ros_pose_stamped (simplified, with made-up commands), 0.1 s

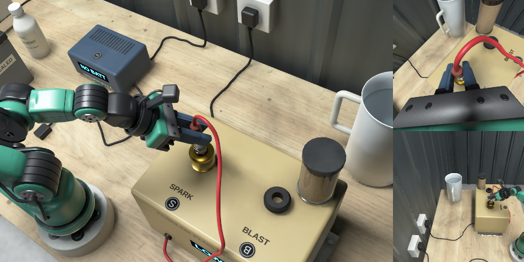R 184 -213 1159, 53 -49 -69, -68 -74 0, 15. Camera -75 -465 1679, 41 41 -82, 57 -81 -12
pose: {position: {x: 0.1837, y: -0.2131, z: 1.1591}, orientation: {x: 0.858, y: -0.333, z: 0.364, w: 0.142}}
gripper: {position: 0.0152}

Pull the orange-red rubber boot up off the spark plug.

pose: {position: {x: 0.1837, y: -0.2131, z: 1.1641}, orientation: {x: 0.858, y: -0.333, z: 0.364, w: 0.142}}
gripper: {position: 0.0001}
